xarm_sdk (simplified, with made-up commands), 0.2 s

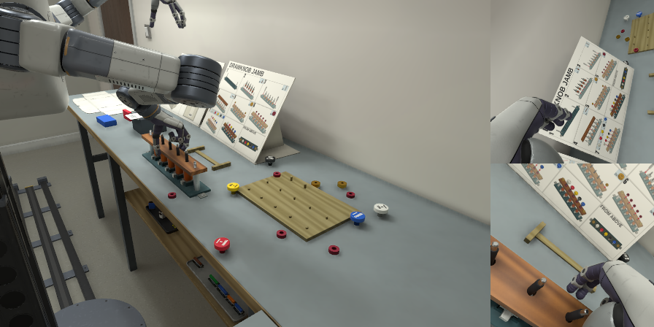R 393 11 82, -3 -3 -100, 98 17 -4, 66, tips 15 6 124, 24 87 126, 6 87 126, -10 41 62, -22 39 57. L 511 377 432, 0 0 -100, -77 64 0, 96, tips 15 12 123, 21 -106 124, 4 -106 125, -13 -107 122, -28 -104 102. Base. Camera 148 -1027 509, 40 81 -42, 90 -44 -1
right.set_servo_cartesian([393.1, 10.6, 82.2, -177.8, 1.5, 99.9])
right.set_gripper_position(587)
right.move_thumb(15.3, 6.0, 124.4)
right.move_index(23.8, 87.3, 125.9)
right.move_middle(6.4, 87.3, 125.7)
right.move_ring(-9.9, 41.0, 62.4)
right.move_little(-21.5, 39.4, 56.9)
left.set_servo_cartesian([510.8, 377.0, 432.1, 179.9, 0.1, -130.0])
left.set_gripper_position(850)
left.move_thumb(15.1, 12.0, 123.1)
left.move_index(21.1, -105.7, 124.2)
left.move_middle(4.0, -106.2, 125.3)
left.move_ring(-12.5, -106.9, 121.6)
left.move_little(-28.1, -104.4, 102.2)
base.move(0.0, 0.0, 0.0)

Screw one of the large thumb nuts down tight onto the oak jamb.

right.set_servo_cartesian([393.0, 10.6, 111.8, -177.8, 1.5, 99.9])
right.set_gripper_position(574)
right.move_thumb(14.9, 7.0, 124.4)
right.move_middle(6.4, 87.0, 125.7)
right.move_ring(-9.8, 41.4, 64.2)
right.move_little(-20.7, 39.5, 59.4)
base.move(0.0, -0.1, 0.0)
